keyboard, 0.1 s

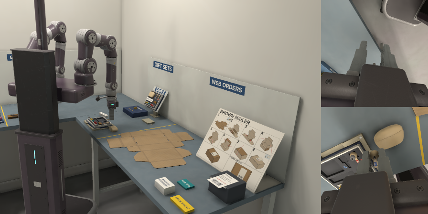R -302 659 1852, 0 100 -1, 29 0 -96, 17. L -681 595 1987, 0 100 0, -13 0 -99, 30. Base. Camera 742, 1 29 96, 100 -4 0

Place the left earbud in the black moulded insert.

R> x6 B 0 0 2.8
